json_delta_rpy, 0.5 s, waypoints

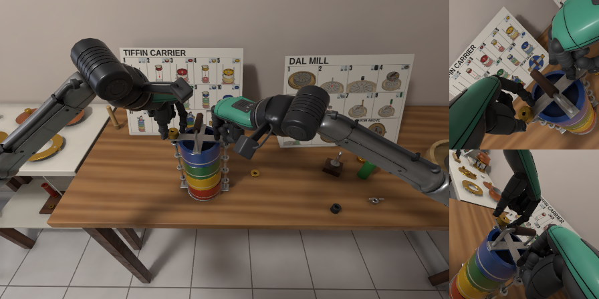R 472 12 212, 25 26 -93, 66 66 36, 0, tips 21 44 80, 17 51 125, 6 44 74, -10 40 66, -22 38 60. L 480 119 220, 1 0 -100, -97 26 -1, 3, tips -1 -36 124, 30 -64 126, 6 -43 70, -9 -41 62, -22 -40 56. Base. Head 0 42. Camera 110 0 543, 70 0 -72, 0 -100 0

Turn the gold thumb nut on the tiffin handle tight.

{"right": {"position": {"x": 1.1, "y": -2.0, "z": -11.4}, "rotation": {"roll": -0.9, "pitch": 0.9, "yaw": -0.2}, "thumb": {"thumb_x": 0.5, "thumb_y": 0.3, "thumb_z": -0.2}, "index": {"index_x": 0.0, "index_y": -0.8, "index_z": -0.9}, "middle": {"middle_x": 0.0, "middle_y": -0.1, "middle_z": 0.3}, "ring": {"ring_x": 0.0, "ring_y": 0.0, "ring_z": -0.1}, "little": {"little_x": -0.1, "little_y": -0.1, "little_z": 0.8}}, "left": {"position": {"x": 1.7, "y": -0.2, "z": -0.6}, "rotation": {"roll": 0.0, "pitch": 0.1, "yaw": -0.1}, "grip": 0.14, "thumb": {"thumb_x": 18.9, "thumb_y": 5.7, "thumb_z": -0.3}, "index": {"index_x": -15.6, "index_y": -6.5, "index_z": -0.4}, "middle": {"middle_x": 0.0, "middle_y": 0.0, "middle_z": 0.1}, "ring": {"ring_x": 0.0, "ring_y": 0.0, "ring_z": -0.8}, "little": {"little_x": 0.2, "little_y": 0.0, "little_z": 0.1}}, "base": {"forward": -0.1, "left": -0.1, "turn_left": 0.0}}
